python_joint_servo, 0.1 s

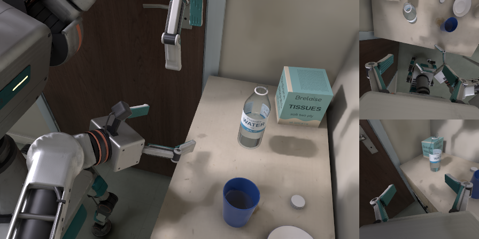R joints 108 26 -84 133 -165 63 -135, 533 115 136, 46 79 -41, 87 -50 0, 144. L joints 160 27 -99 85 -100 133 -168, 560 159 327, 0 0 -100, 0 -100 0, 144. Torso joints 121. Camera 690 -308 629, -21 66 -72, 96 28 -1
right.servo_j([1.890, 0.460, -1.474, 2.319, -2.872, 1.103, -2.354])
right.gripper.move(0.144)
left.servo_j([2.795, 0.468, -1.723, 1.486, -1.740, 2.316, -2.937])
left.gripper.move(0.144)
torso.move(0.121)

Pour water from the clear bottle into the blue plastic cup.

finish()
